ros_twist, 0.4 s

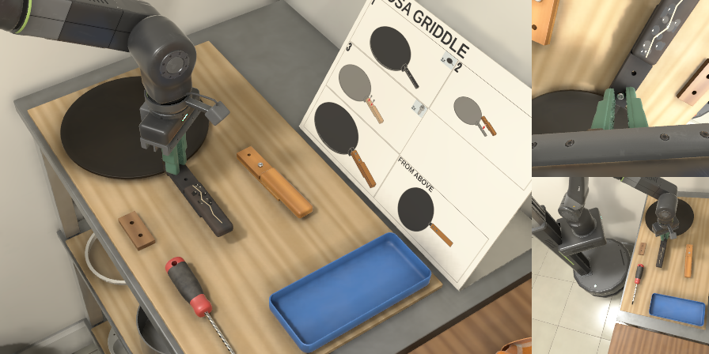R 486 -289 60, 0 0 -100, -99 -13 0, 14. Camera -215 -880 996, 58 35 -73, 52 -86 0

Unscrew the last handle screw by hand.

twist: {linear: {x: 0.000, y: 0.001, z: 0.001}, angular: {x: 0.00, y: 0.01, z: -2.07}}
gripper: {position: 0.014}
